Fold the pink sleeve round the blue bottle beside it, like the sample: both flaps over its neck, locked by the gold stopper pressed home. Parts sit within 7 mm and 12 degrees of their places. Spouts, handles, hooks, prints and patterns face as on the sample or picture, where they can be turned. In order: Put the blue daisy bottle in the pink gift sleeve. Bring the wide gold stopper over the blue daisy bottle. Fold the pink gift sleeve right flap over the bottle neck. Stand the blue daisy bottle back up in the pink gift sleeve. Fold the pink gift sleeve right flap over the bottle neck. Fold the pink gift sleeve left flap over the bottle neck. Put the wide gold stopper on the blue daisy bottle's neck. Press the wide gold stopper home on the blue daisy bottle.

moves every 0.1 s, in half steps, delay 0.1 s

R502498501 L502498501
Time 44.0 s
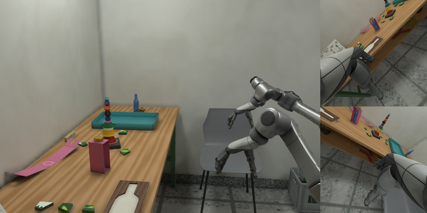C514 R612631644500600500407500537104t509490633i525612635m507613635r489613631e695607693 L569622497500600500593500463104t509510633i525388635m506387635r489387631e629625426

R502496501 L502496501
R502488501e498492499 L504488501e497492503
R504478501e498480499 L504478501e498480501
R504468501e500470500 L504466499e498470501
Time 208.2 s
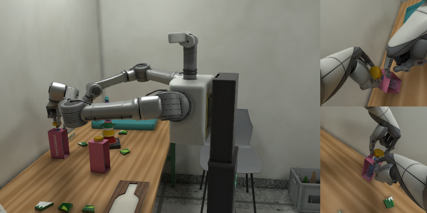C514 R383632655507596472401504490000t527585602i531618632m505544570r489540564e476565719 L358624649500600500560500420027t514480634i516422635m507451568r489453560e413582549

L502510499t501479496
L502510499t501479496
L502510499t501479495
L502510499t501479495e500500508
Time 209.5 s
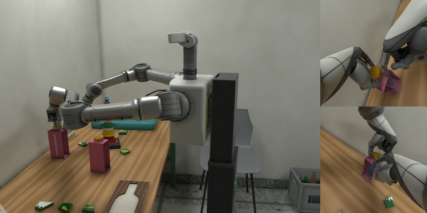C514 R383632655507596472401504490000t527585602i531619631m505544570r489540564e475565719 L358629649500600500560500420027t514480634i517422635m507451568r489453560e414584549

L502500499t499494499i500506499m500500501r500501501
L502500499t499495499i500505499m500500502r500501502
Lt499496500i500504500m500501503r500501503
Ri499499501 Lt500496500i501503500m500501504r500501503
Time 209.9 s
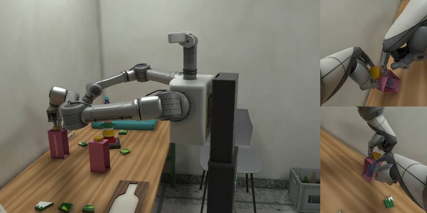C514 R383632655507596472401504490000t527585602i531619631m505544570r489540564e475565719 L358629649500600500560500420028t514481634i516421635m507452569r489454562e414584549

Lt500497500m500501504r500501503
Lt499497500m500500503r500501503
Ri499500500 Lt499497500m500500503
Ri499499500 Lt500497500i500503500r500501502
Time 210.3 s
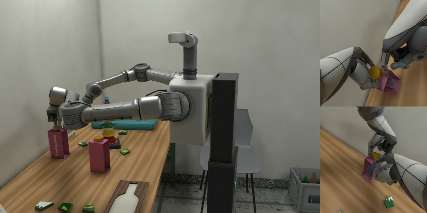C514 R383632655507596472401504490000t527585602i531619632m505544570r489540564e475565719 L358629649500600500560500420028t513481634i517421636m507453574r489455566e414584549

Lt500499500i500501500m500500501r500500501
Ri499500500 Lt500500499i500501500m500500498r500500499
Ri499499500 Lt500501500i500499500
Lm500500499
Lt500501500i500499500
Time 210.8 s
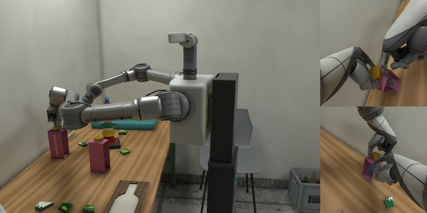C514 R383632655507596472401504490000t527585602i531619631m505544570r489540564e476565719 L358629649500600500560500420029t513482634i516420636m507453574r489456566e414584549

Lt500501500i500498500
Lt499504500i500496500
Lt500503500i500495500m500500502r500500502
Lt500501500m500500504r500501504
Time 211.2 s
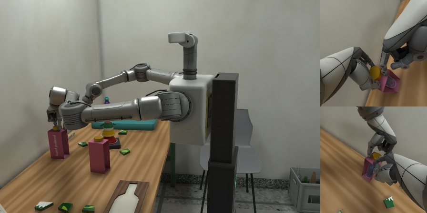C514 R383632655507596472401504490000t527585602i531619631m505544570r489540564e475565719 L358629649500600500560500420034t513485634i516416636m507453574r489456565e414584549

Ri500498501 Lt500499500i500499499m500500505r500501504
Lm500500504r500500503
Lr500500502
L502496499
L502494499m500500501
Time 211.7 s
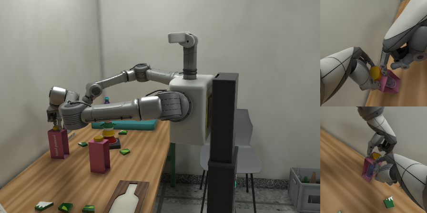C514 R383632655507596472401504490000t527585602i531619631m505544570r489540564e475565719 L358629649500600500560500420034t513484634i516415635m507453579r489456570e414584549

L502488499
L502482499
L502476499
L503472497
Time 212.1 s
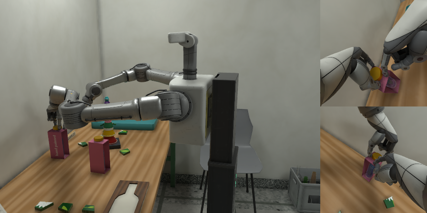C514 R383632655507596472401504490000t527585602i531619631m505544570r489540564e475565719 L358627649500600500560500420034t513484634i516415635m507453580r489457571e414583549

L502470499
L501474498
L502482499
hold
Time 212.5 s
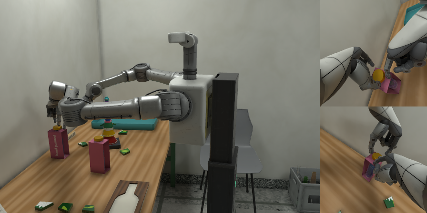C514 R383632655507596472401504490000t527585602i531619631m505544570r489540564e475565719 L358622649500600501560500420034t513484634i516415635m507453580r489457571e413580549

hold
hold
Ri499498500
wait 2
Ri499497501 Lt500497500i500496500m500500501
Ri499496501 Lt504477500i501478498m499501516r500501507
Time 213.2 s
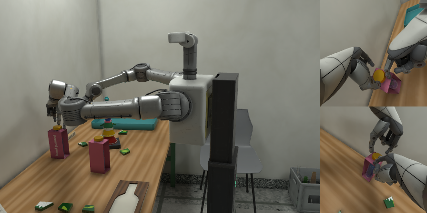C514 R383633655507596472401504490000t527585602i531619630m505544570r489540564e475565719 L358621649500600500560500420034t513484634i516414635m507453580r489457571e413580549

Ri499496502 Lt509447492i505457490m497469549r498492536
Ri499496502 Lt514428476i508447478m497412546r495447557
Lt513438469i510459475m499392512r491399533
Ri500499501 Lt509462474i507477482m501423483r492404497
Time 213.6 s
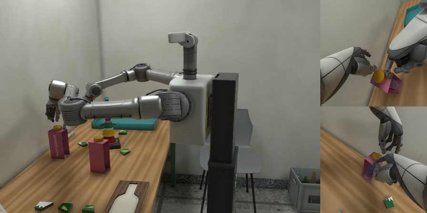C514 R383632655507596472401504490000t527585602i531617631m505544570r489540564e475565719 L358621649500600500560500420028t524421622i523362620m503392637r484426626e413580549

Lt504485487i504490491m501469482r499447479
Li500500501m500494495r501486489
Ri499500500 Lt499506501i493525520m499521513r502506504
Lt497522499i490559531m499573517r502547519
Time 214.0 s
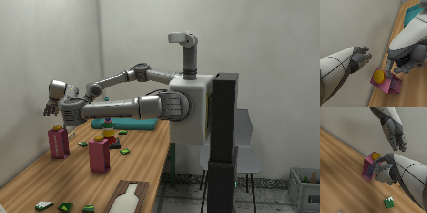C514 R383632655507596472401504490000t527585602i531618632m505544570r489540564e476565719 L358621649500600500560500420035t530397603i527349610m504342618r481350612e413580549

Lt494541491i492587522m502602481r506592498
Lt494547484i497569507m503580452r507590457
Ri499500500 Lt496531483i502545496m504534455r505551447
Li502520496
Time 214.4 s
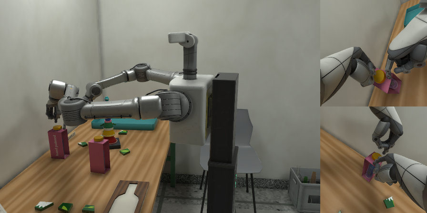C514 R383632655507596472401504490000t527585602i531618632m505544570r489540564e476565719 L358621649500600500560500420000t523444594i517435638m506451595r488453594e413580549

L501498498t500503498
Ri499500499 Lt500502499i500502500m500501497r500500494
L503500497503500503500r500500495
L504502495509500505500m500500496
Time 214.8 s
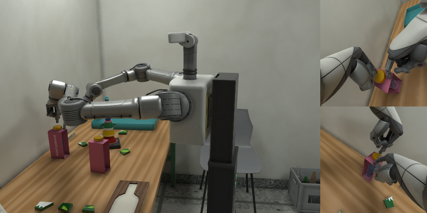C514 R383632655507596472401504490000t527585602i531618631m505544570r489540564e476565719 L358621649500600501560501420000t523451587i518448635m507454583r489457573e413580549

Ri499499501 L502506492517500507500
Ri499498501 L501508490523500508500
L503508488526500510500
Ri500499500 L503510488528500510500
